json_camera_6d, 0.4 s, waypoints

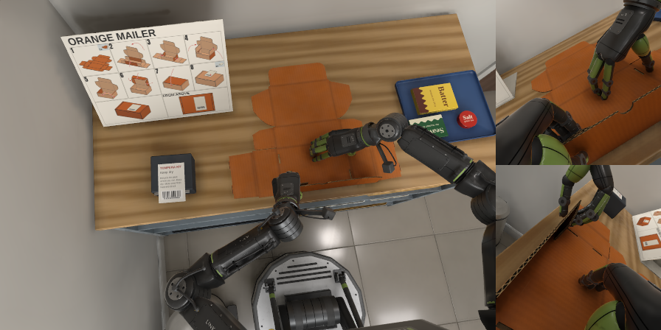R 267 -28 1053, -4 23 97, -99 10 -6, 96, tips 14 -15 122, 21 104 125, 4 106 123, -13 110 120, -28 108 100. L 142 71 993, 23 18 96, 6 98 -20, 7, tips 13 -39 122, 19 -62 125, 4 -59 123, -12 -58 122, -28 -60 109. Base. Camera 1026, 1 -24 -97
{"right": {"position": [0.267, -0.028, 1.053], "rotation": [0.110, 0.967, -0.229, -0.993, 0.098, -0.063], "gripper": 0.096, "thumb": [0.014, -0.015, 0.122], "index": [0.021, 0.104, 0.125], "middle": [0.004, 0.106, 0.123], "ring": [-0.013, 0.110, 0.120], "little": [-0.028, 0.108, 0.100]}, "left": {"position": [0.142, 0.071, 0.993], "rotation": [0.970, -0.108, -0.216, 0.064, 0.977, -0.201], "gripper": 0.007, "thumb": [0.013, -0.039, 0.122], "index": [0.019, -0.062, 0.125], "middle": [0.004, -0.059, 0.123], "ring": [-0.012, -0.058, 0.122], "little": [-0.028, -0.060, 0.109]}, "base": [0.000, 0.000, 0.000]}

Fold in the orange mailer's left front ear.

{"right": {"position": [0.269, -0.023, 1.065], "rotation": [0.114, 0.964, -0.241, -0.993, 0.106, -0.047], "gripper": 0.096, "thumb": [0.015, -0.014, 0.122], "index": [0.021, 0.108, 0.122], "middle": [0.004, 0.108, 0.124], "ring": [-0.013, 0.110, 0.120], "little": [-0.028, 0.108, 0.100]}, "left": {"position": [0.105, 0.069, 0.994], "rotation": [0.968, 0.047, -0.247, -0.100, 0.974, -0.204], "gripper": 0.034, "thumb": [0.014, -0.020, 0.123], "index": [0.020, -0.078, 0.125], "middle": [0.004, -0.073, 0.125], "ring": [-0.012, -0.072, 0.122], "little": [-0.029, -0.076, 0.109]}, "base": [0.000, 0.000, 0.000]}
